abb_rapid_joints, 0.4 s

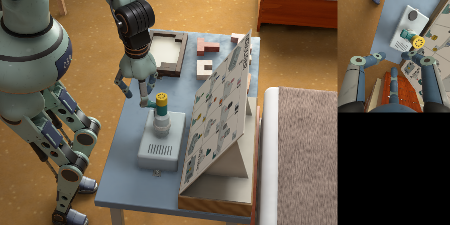R joints 38 27 95 6 53 -38, 404 -312 257, 0 1 -100, 100 -5 0, 41, tips 0 -29 146, 25 14 146, -24 15 146. Torso joints 288. Base. Camera 690 -1358 1237, -14 71 -69, 98 18 -1
MoveAbsJ [37.6,27.0,95.0,6.1,53.2,-38.2], vmax, fine, tool0;
g_MoveTo 40.9;
Set_thumb [0.0,-28.5,146.1];
Set_index [24.9,14.0,146.1];
Set_middle [-24.1,14.8,146.1];
Set_torso [287.6];
Set_base [0.0,0.0,0.0];

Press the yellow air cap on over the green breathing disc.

MoveAbsJ [40.9,27.1,95.2,6.1,53.1,-41.4], vmax, fine, tool0;
g_MoveTo 43.1;
Set_thumb [0.0,-29.2,146.3];
Set_index [25.3,14.4,146.2];
Set_middle [-25.1,15.2,146.3];
